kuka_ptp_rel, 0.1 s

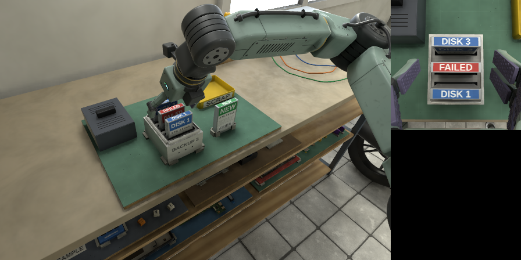R joints 56 107 -73 117 82 -93 -99, 746 1 132, 49 -17 -86, -33 -94 0, 97. Torso joints 576. Camera 423 350 483, 43 -60 -67, -80 -60 3

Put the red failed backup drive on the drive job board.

PTP_REL {A1 0.01, A2 -0.11, A3 -0.14, A4 0.03, A5 -0.16, A6 0.08, A7 0.01}
GRIP(81.6)
